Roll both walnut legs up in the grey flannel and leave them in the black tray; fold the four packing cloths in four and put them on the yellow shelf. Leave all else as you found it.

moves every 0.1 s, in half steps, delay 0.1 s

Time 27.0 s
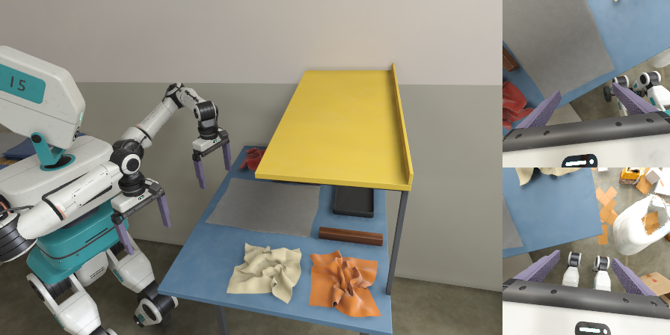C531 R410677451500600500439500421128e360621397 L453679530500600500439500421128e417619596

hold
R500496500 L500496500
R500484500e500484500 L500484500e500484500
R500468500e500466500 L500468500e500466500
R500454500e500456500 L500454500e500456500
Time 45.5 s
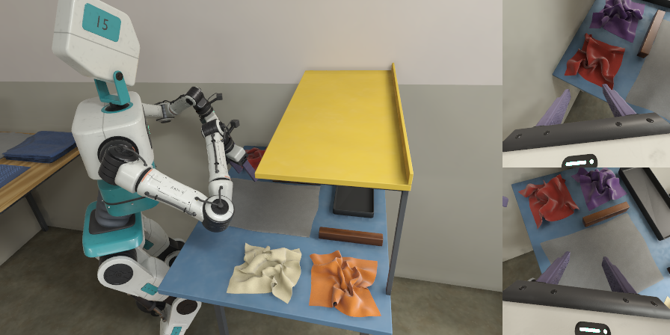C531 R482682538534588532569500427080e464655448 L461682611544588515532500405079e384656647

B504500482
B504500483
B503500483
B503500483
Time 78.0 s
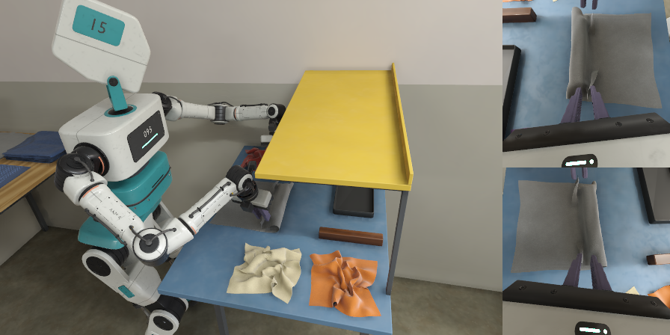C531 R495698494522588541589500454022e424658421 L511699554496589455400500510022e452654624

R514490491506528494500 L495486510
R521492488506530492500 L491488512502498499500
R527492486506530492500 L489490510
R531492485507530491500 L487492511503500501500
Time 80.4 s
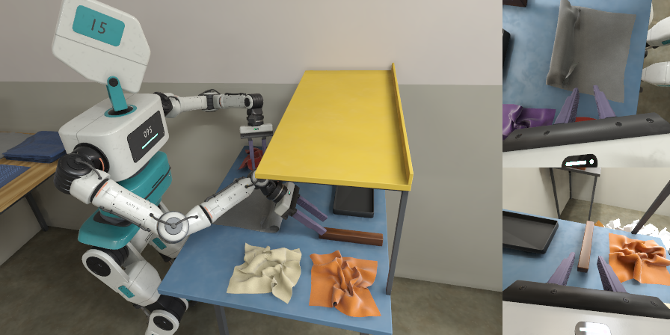C531 R544697476576563482477500403056e432664448 L493691563501594465400500496036e440644639

L497500499500500500500
R501500502500500500500
L500500500
R500500500
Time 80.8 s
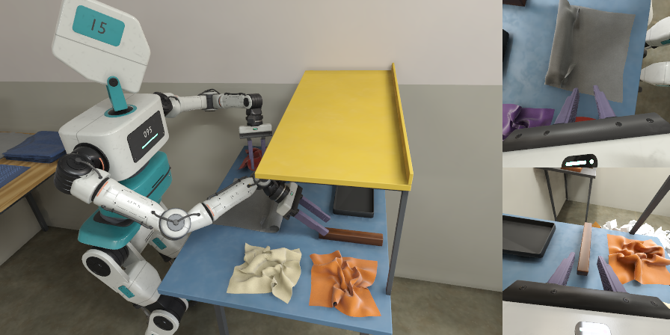C531 R547697476576561479473500404056e432663450 L492691563501594465400499496036e440644639

R504504499
R509508497
R514514497
R518518496
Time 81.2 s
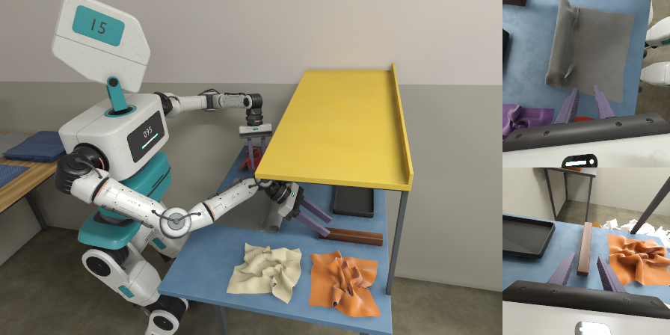C531 R548698475576561479473500404056e433663450 L492691563501594465400499496036e440644639

R520522495
R521522495
R521520495
R520518495
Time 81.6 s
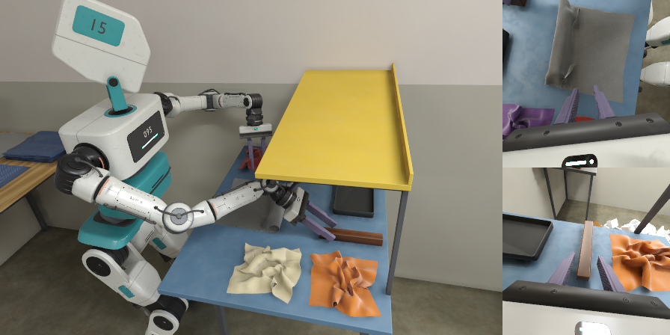C531 R552703474576562479473500404056e434661454 L492691563501594465400499496036e440644639

R512514498
R508510497
hold
hold
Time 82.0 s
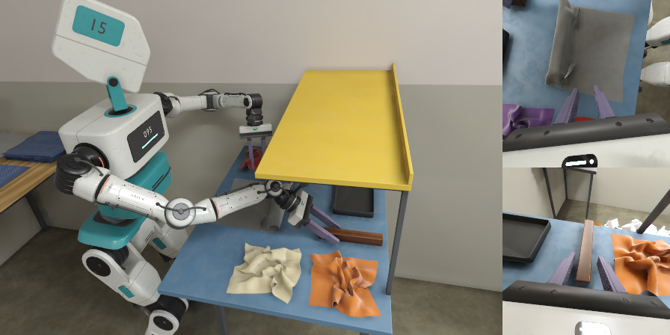C531 R555706474576562479473500404056e435660457 L492691563501594465400499496036e440644639

hold
R500500500501500502460
R500500500501500502460
R500500500500500500460
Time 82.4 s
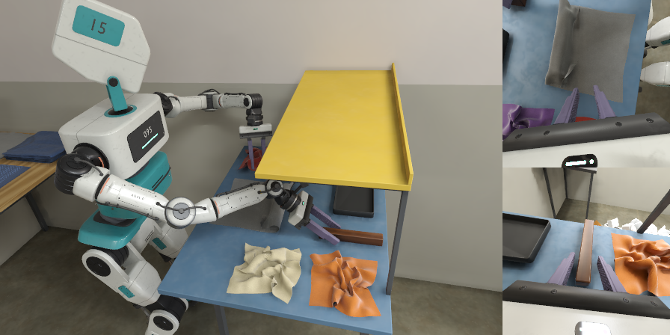C531 R555706474576562479473500404056e435659457 L492691563501594465400499496036e440644639

hold
R500500500500500500460
R500500500500500500490
R500500500500500500490
R500500500500500500490
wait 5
R500490500
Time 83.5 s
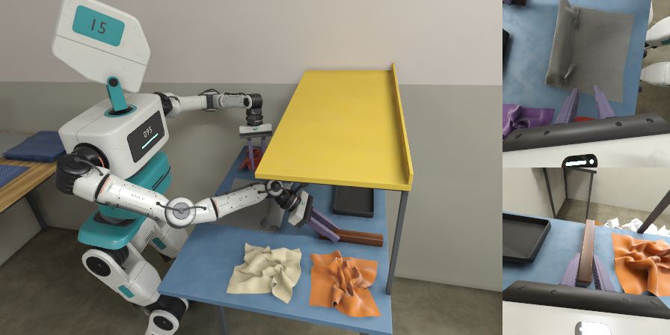C531 R555706474576562479473500404030e435659457 L492691563501594465400499496036e440644639

R500480500500498500500
R499468503499496498500
R497464503499496498500
R495466504499494498500
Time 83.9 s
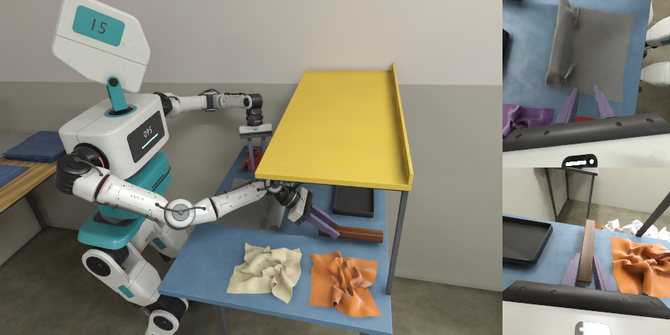C531 R555701474576562481475500403030e435659455 L492691563501594465400499496036e440644639

R492472507500488500500
R483480512500480500500
R474486517500472500500
R466490523502470499500e475518441
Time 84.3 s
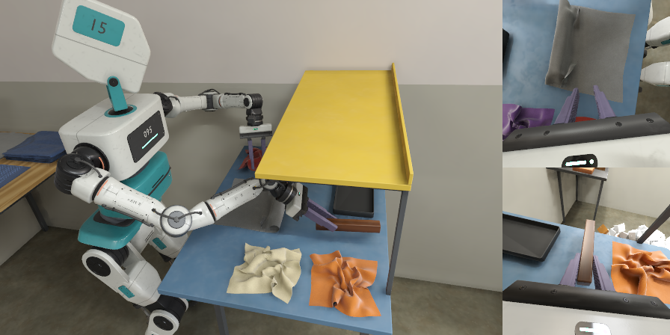C531 R552696476578562489487500401030e434660449 L492691563501594465400499496036e440644639

R457490530501468497500
R451492534499468498500
R446494534500468500500
R446494534501468502500
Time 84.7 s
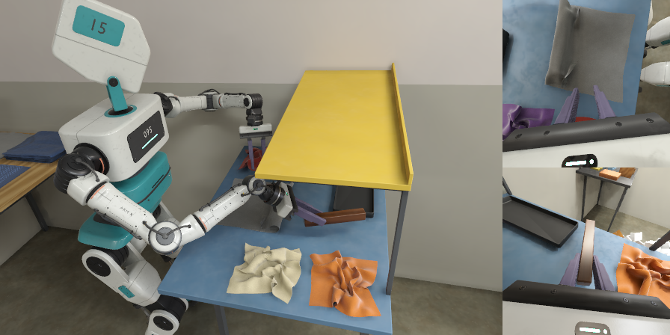C531 R544694481579561506508500400030e428665437 L492691563501594465400499496036e440644639

R447496536500468500500
R451498534500468500500
R452500534500468500500
R454500533500468500500
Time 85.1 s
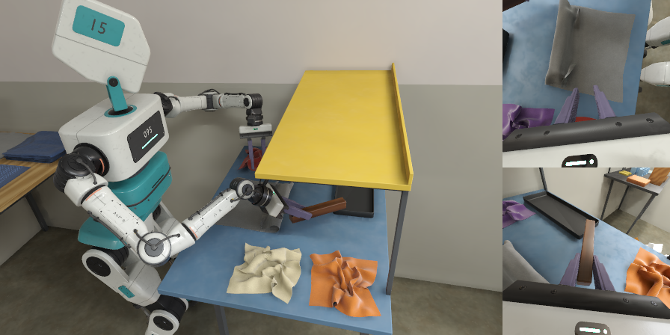C531 R532693489575561525531500405030e422666428 L492691563501594465400499496036e440644639

R454500533500468500500
R453500535502468499500
R453500535502468499500
R451502536500468500500
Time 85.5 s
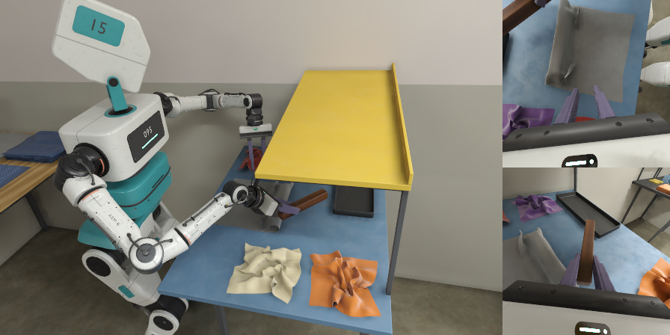C531 R522693496567561542553500415030e419666422 L492691563501594465400499496036e440644639

R453500535500468500500
R453500535500470500500
R453500535500468500500
R456502532500468500500
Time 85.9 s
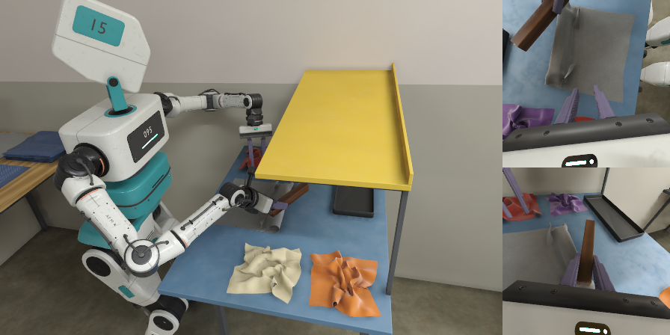C531 R510693505553561558574500433030e417664418 L492691563501594465400499496036e440644639

R460504531501468502500e505488496
R464504530501468502500
R467504526500468500500
R469506521500470500500
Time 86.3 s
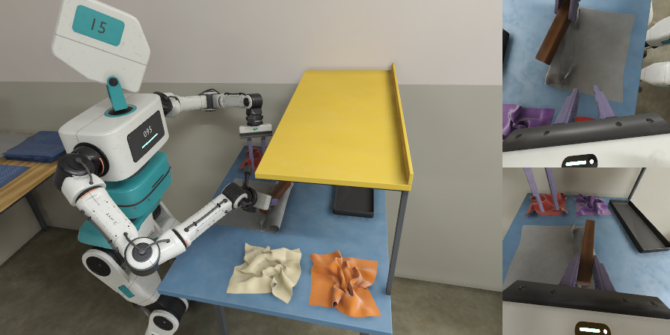C531 R501694512537562570588501453030e418662418 L492691563501594465400499496036e440643639

R474504517500470500500
R482510515500478500500
R488518513502486499500
R491526510502492499500
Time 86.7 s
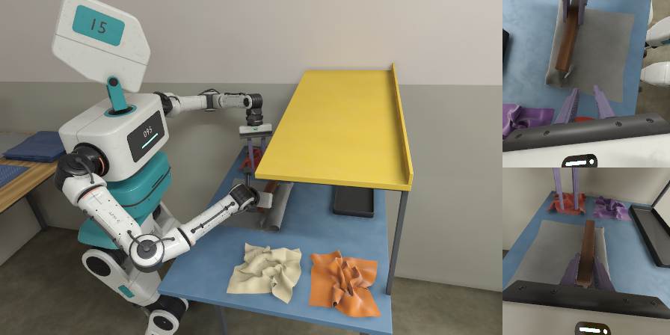C531 R496696515523562575595501470030e420662420 L492691563501594465400499496036e440643639

R496528506500496500500
R497526503
R498522501
R499518498
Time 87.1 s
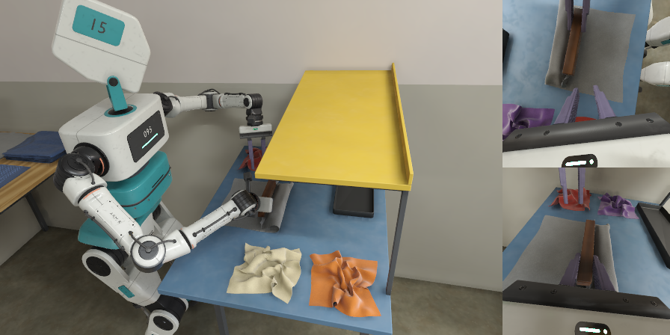C531 R495701517521562576596501473030e420665422 L492691563501594465400499496036e440643639

R499514498
R500508500
R500504500
hold
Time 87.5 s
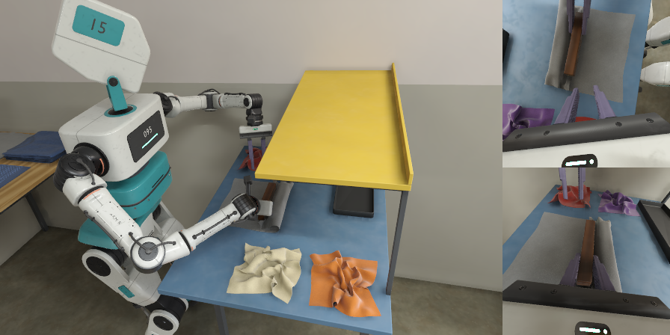C531 R495705517521562576596501473030e419666423 L492691563501594465400499496036e440643639

hold
R502500499
hold
hold
R500500500500500500510
